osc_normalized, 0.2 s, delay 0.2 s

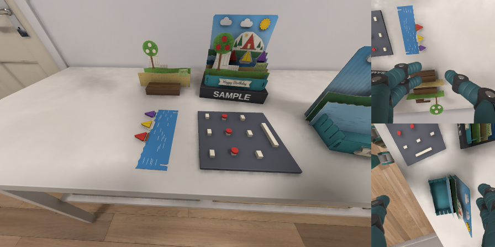R 440 -216 275, 0 0 -100, 98 -20 0, 126, tips 0 -75 145, 12 74 147, -12 74 147. L 436 220 272, 0 0 -100, 1 100 0, 34, tips 0 26 146, 12 -25 146, -12 -24 146. Base. Head 11 43. Camera 189 16 229, 72 14 -68, 19 -98 0

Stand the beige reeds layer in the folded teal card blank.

[0.000, 0.000, 0.000, 0.000, 0.000, 0.000, -1.00, 0.000, 0.000, 0.000, 0.000, 0.000, 0.000, 0.000, 0.000, 0.000, 0.000, 0.000, 0.000, 0.000, 0.000, 0.000, 0.48, 0.000, 0.000, 0.000, 0.000, 0.000, 0.000, 0.000, 0.000, 0.000, 0.056, 0.211, -0.074, 0.000, 0.000]
